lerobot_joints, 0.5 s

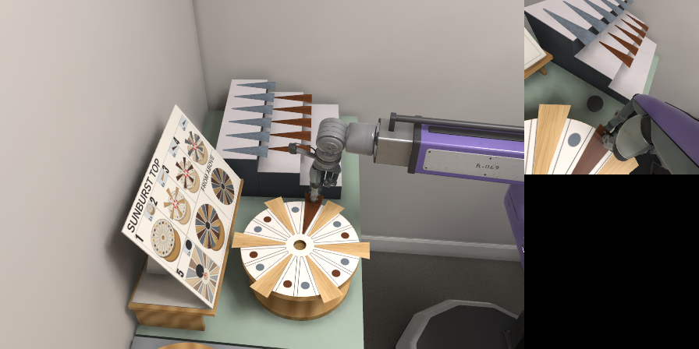R joints 7 89 57 -12 -83 90, 619 -84 151, 13 42 -90, -4 -91 -42, 0, tips 15 40 122, 23 54 121, 5 51 123, -8 28 64, -17 31 56. Torso joints 691. Base. Camera 602 826 1109, 12 -71 -69, -99 -13 -4
{"j1.pos": 7.0, "j2.pos": 88.6, "j3.pos": 56.8, "j4.pos": -11.7, "j5.pos": -82.7, "j6.pos": 89.7, "grip.pos": 0, "thumb_x.pos": 14.7, "thumb_y.pos": 40.1, "thumb_z.pos": 121.8, "index_x.pos": 22.8, "index_y.pos": 53.6, "index_z.pos": 120.8, "middle_x.pos": 5.1, "middle_y.pos": 51.0, "middle_z.pos": 123.0, "ring_x.pos": -7.9, "ring_y.pos": 28.5, "ring_z.pos": 63.8, "little_x.pos": -17.2, "little_y.pos": 31.4, "little_z.pos": 56.3, "t1.pos": 691.1, "forward.pos": 0.0, "left.pos": 0.0, "turn_left.pos": 0.0}

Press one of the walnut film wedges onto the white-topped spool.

{"j1.pos": 7.0, "j2.pos": 88.6, "j3.pos": 56.9, "j4.pos": -11.8, "j5.pos": -82.7, "j6.pos": 89.7, "grip.pos": 8, "thumb_x.pos": 14.6, "thumb_y.pos": 33.9, "thumb_z.pos": 121.7, "index_x.pos": 22.8, "index_y.pos": 59.6, "index_z.pos": 122.6, "middle_x.pos": 5.1, "middle_y.pos": 59.5, "middle_z.pos": 123.0, "ring_x.pos": -8.2, "ring_y.pos": 28.3, "ring_z.pos": 66.2, "little_x.pos": -17.3, "little_y.pos": 30.9, "little_z.pos": 58.9, "t1.pos": 691.2, "forward.pos": 0.0, "left.pos": 0.0, "turn_left.pos": 0.0}
